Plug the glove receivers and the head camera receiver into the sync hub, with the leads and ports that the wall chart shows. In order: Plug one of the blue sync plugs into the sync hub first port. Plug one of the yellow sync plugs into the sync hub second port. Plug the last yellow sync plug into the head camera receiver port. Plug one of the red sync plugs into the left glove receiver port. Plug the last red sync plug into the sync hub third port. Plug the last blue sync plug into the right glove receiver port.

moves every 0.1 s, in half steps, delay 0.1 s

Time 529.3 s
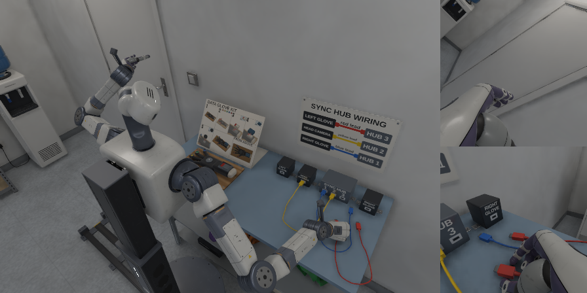C538 R609763425520575563596497474015t517525625i515566626m506544574r490540566l479539560e512715349 L396613581562497579577482439096t515512623i521394624m504394625r487393622l472396602e326665533

Rt499506500i500494500
Rt499506500i501494500
Rt499506500i501493500
Rt499505498i501495498
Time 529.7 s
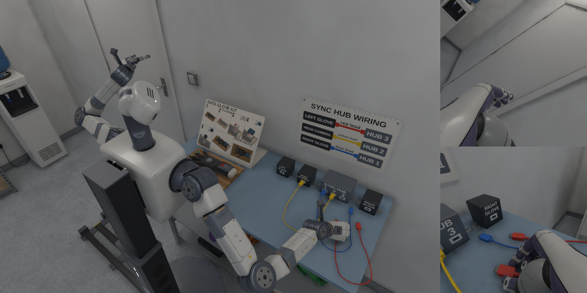C538 R609763425520575563596496474007t516531626i516561626m506544574r490540566l479539560e512715349 L396613581562497579577482439096t515512623i521394624m504394625r487393622l472396602e326665533

Rt500512496i502488496m500500497r500500498l500500498
Rt500518493i502483493r500500497
Rt499512496i501490496m500500497l501500497
R500498500t499509497i501492497m500500497r500500497
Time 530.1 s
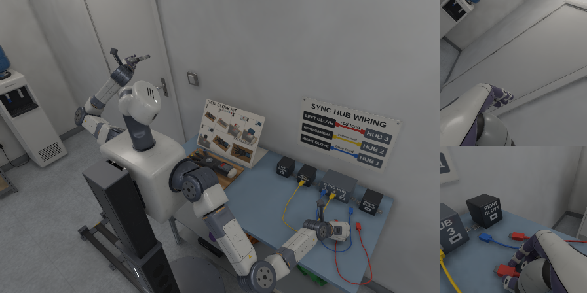C538 R609763425520575563596496474005t516532624i516559626m506544572r490540564l479540558e512715349 L396613581562497579577482439096t515512623i521394624m504394625r487393622l472396602e326665533

R499484506m500500497r500500497l501500498
R497468514500502500500t500509498m500500497l500500498e507492496
R483454535500506500500t501509498m500500497r500500497l500500498
R468452556500510500500
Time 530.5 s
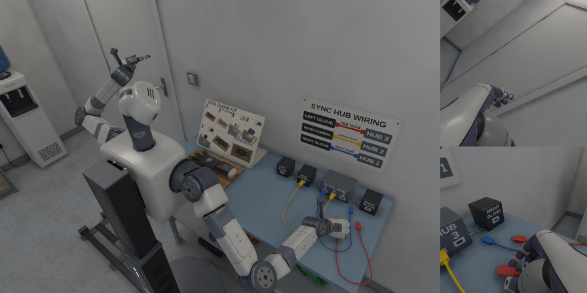C538 R608759426521575563596496473006t515531624i516560625m506544569r490540561l479540555e512714348 L397613581562497579577482439096t515512623i521394624m504394625r487393622l472396602e326665533

R449460574500514502500t502510497i502490497m500500497r500500497l500500498
R438470584500516502500t502512496i502488496m500500497l500501498e477560558
R432480586500518502500t501510497i501490497m500500497r500501498l500501498e475562568
R430486586502520500500t501511497i501488496m500500497l500501498e473562578
